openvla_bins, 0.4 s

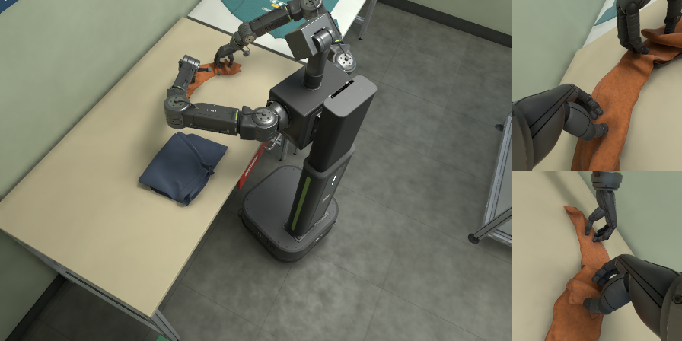R -145 -490 1820, -8 52 85, -99 4 -12, 31, tips 12 17 105, 17 61 105, 4 61 105, -11 61 102, -24 63 92. L -288 -419 1782, -5 52 85, 25 83 -49, 16, tips 13 -25 104, 17 -53 105, 4 -53 105, -11 -49 102, -24 -50 92. Base. Camera 2158, 5 -52 -86

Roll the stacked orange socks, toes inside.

127 128 127 127 110 139 100 128 128 128 128 128 128 128 128 128 128 128 128 128 128 128 128 128 128 128 128 128 52 128 128 128 128 128 128 128 128 128 128 128 128 128 128 128 128 128 128
